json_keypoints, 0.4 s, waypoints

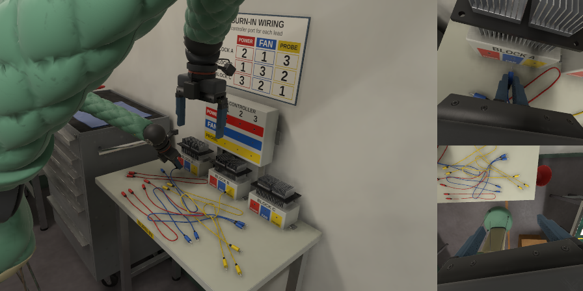R 530 -232 1220, 0 0 -100, 20 -98 0, 110. L 803 230 844, 56 0 -83, -1 -100 0, 11. Base. Camera 69 -782 1476, 64 66 -39, 74 -67 6
{"right": {"points": [529.8, -231.6, 1340.3, 516.9, -167.8, 1220.3, 543.0, -295.2, 1220.3]}, "left": {"points": [735.3, 230.3, 943.3, 802.7, 215.0, 844.0, 802.9, 245.6, 844.1]}, "base": [0.0, 0.0, 0.000]}

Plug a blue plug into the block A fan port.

{"right": {"points": [529.8, -231.1, 1340.4, 516.9, -167.4, 1220.4, 543.0, -294.7, 1220.4]}, "left": {"points": [751.3, 233.5, 943.8, 818.8, 223.4, 844.5, 818.9, 243.8, 844.6]}, "base": [0.1, -0.1, 0.000]}
